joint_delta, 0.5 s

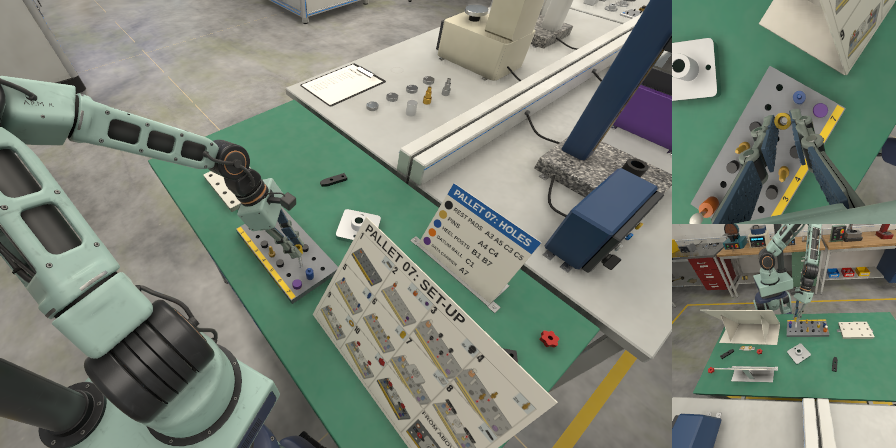R joints -80 48 -67 130 42 34 56, 395 59 974, 13 -33 -93, -94 -35 0, 19. Torso joints 448. Base. Camera 11 -274 1655, 56 31 -77, 47 -88 -2

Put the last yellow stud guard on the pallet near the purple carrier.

R513506519500512487496481 B500500500
